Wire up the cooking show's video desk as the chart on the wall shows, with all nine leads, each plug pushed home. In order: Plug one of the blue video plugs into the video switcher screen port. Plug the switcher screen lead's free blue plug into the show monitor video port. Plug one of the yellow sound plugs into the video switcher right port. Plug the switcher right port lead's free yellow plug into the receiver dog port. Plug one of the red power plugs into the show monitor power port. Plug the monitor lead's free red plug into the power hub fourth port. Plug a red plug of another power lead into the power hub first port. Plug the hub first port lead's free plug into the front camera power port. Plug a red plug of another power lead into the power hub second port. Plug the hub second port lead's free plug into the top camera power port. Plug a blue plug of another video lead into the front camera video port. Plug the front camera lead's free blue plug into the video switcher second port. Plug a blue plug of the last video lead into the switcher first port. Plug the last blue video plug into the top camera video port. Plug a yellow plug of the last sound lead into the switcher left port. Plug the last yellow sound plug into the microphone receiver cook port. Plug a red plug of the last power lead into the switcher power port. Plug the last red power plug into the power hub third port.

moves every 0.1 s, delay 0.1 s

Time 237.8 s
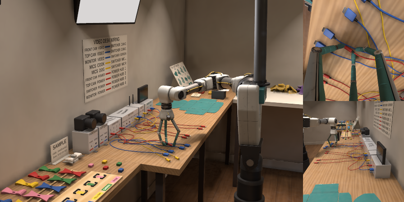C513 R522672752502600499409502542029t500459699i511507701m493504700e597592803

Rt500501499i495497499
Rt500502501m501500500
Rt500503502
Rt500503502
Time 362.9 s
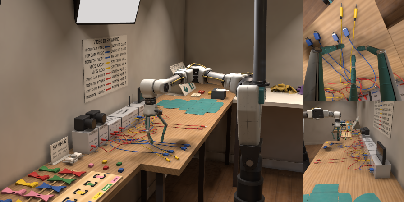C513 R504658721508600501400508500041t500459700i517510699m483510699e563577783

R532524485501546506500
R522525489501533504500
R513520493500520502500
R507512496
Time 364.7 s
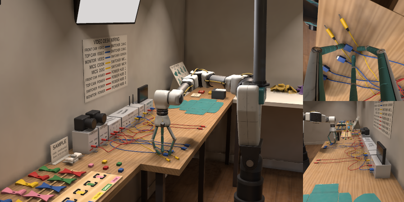C513 R514671717501600499414502552041t500459700i517510699m483510699e569585789

R502502498t500502499
Rt500503499
Rt500503500
R500500499t500503501
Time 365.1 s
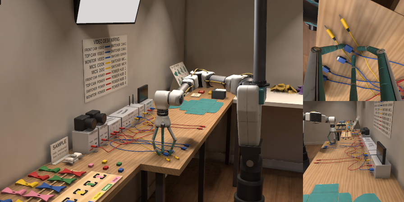C513 R515672717501600499414502552041t500460699i517510699m483510699e569585789

hold
Rt500502501
Rt500502501
Rt500501500i496498501m504497501
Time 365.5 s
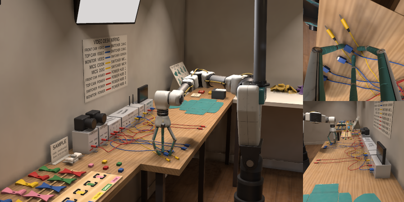C513 R515672717502600499414502552041t500460700i517510699m483510699e569585789

hold
Rt500501498i496498501m504497501
Ri495497500m506497500
Ri494496500m506497500
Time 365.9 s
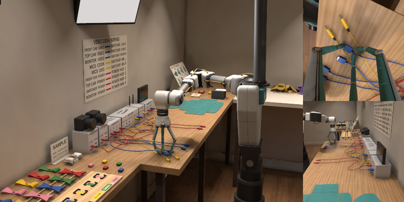C513 R515672717502600499414502552035t500460699i513508700m487508700e569585789

Ri494496499m506497499
Rt500502501m504498499
Rt500502502m503498499
Rt500503502i496498499m505497498
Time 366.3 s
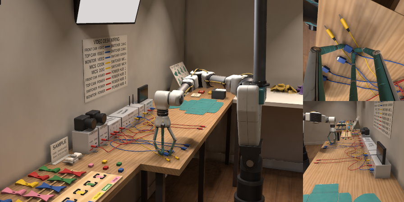C513 R515672717501600499414502552026t500459699i508504700m492504700e569585789

Ri494498499m506497498
Ri498499500m505497499
Rt500502499m501500500
Rt500501498i500501500m499501500
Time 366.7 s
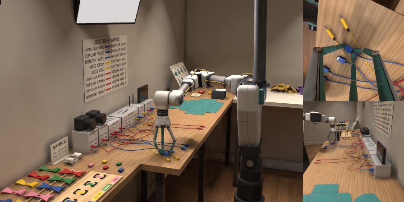C513 R515672717501600499414502552021t500460701i505502700m496502699e569585789

Rt500499498
Rt500498498
Rt500497499
Rt500499501
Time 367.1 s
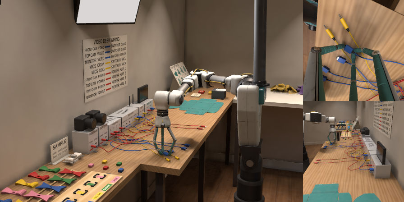C513 R515672717501600499414502552023t500460698i506503700m494503699e569585789

Rt500501501
Rt500502501
R500499499499500497500
R498499501494500489500t500502501
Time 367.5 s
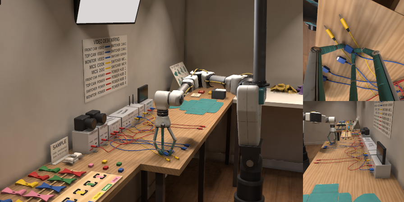C513 R515672717501600499414502552023t500459699i506503700m494503699e569585789

R496499502488501479500
R494500503482501470500t500500501
R495500501478501465500t500499500
R496501500477501464500
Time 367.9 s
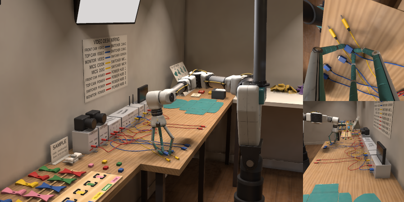C513 R515672717520597489417522551022t500461700i506504700m494503699e567586787

R498500498479501468500
R499500498485500479500
R500499498492500489500
hold
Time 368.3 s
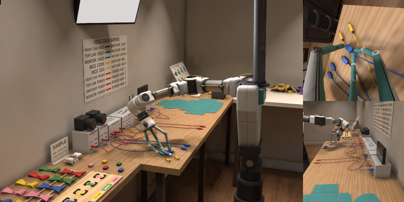C513 R516672716552579468433561542023t500460700i506503700m494503699e559594779

hold
R501499499
hold
hold
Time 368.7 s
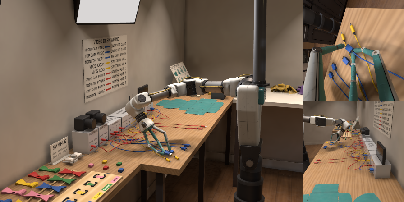C513 R516671716555576466435565540023t500460700i506503700m494503699e558595778

hold
R500500500
hold
hold
R501499499
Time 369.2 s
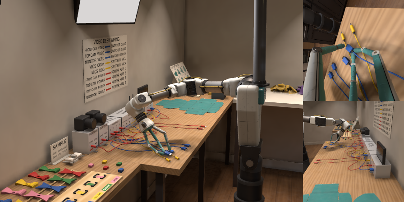C513 R516672716555576466435565540023t500460700i506503700m494503699e558595778

hold
hold
hold
Rt500507500
Rt500504502
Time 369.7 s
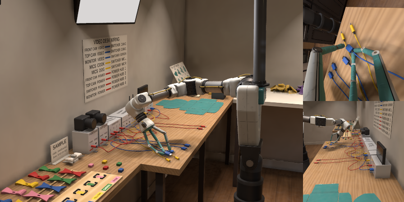C513 R516672716555576466435564540023t500460700i506503700m494503699e558595778

Rt500506501
Rt500507500
Rt500509499
Rt500508500
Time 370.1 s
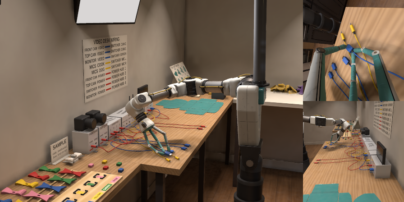C513 R516672716555576466435564540017t500468701i506503700m494503699e558595778

Rt500507500
Rt500507500
Rt500508499
Rt500508499
